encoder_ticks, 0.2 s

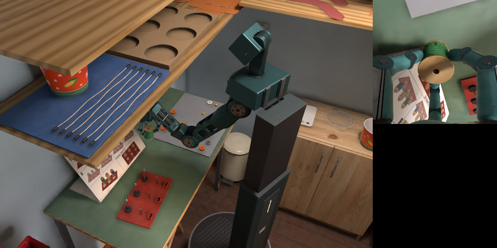R joints -30 33 100 -31 -102 -145, 519 193 1010, 1 0 -100, -94 34 -1, 47, tips 0 -30 152, 28 16 152, -28 16 152. Torso joints 722. Base. Camera -610 916 2223, 56 -50 -66, -66 -75 1
1702,2420,3187,1699,884,401,47,0,-30,152,28,16,152,-28,16,152,722,0,0,2048

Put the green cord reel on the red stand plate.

1620,2428,3190,1665,849,439,32,0,-13,146,8,5,143,-9,5,144,722,0,0,2048
